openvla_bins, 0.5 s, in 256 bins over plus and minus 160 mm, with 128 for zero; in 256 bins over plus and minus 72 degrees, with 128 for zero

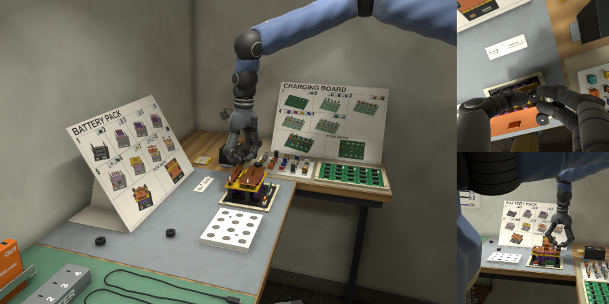R 41 30 1151, -3 95 32, 63 -23 74, 12, tips 0 -18 158, 15 16 160, -15 17 160. Base. Camera 1320, 1 -94 -35

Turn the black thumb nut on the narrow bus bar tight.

128 127 130 125 217 158 0 128 128 128 128 128 128 128 127 128 128 128 128
